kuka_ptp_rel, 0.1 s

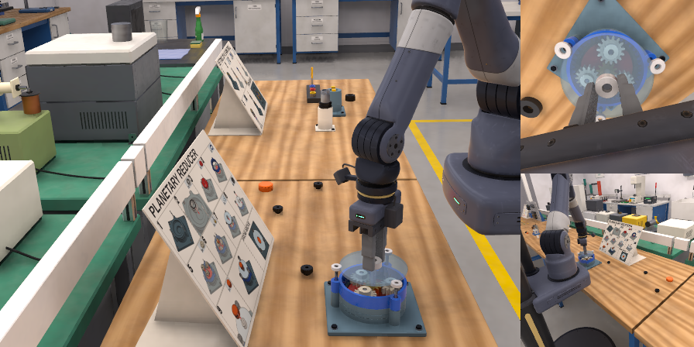R joints -41 46 99 0 35 75, 369 268 107, 0 0 -100, -57 -82 1, 29. Torso joints 595. Base. Camera 526 1256 655, 4 -93 -36, -100 -3 -3

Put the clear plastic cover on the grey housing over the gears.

PTP_REL {A1 -0.10, A2 0.45, A3 -0.01, A4 0.00, A5 -0.43, A6 0.10}
GRIP(18.2)
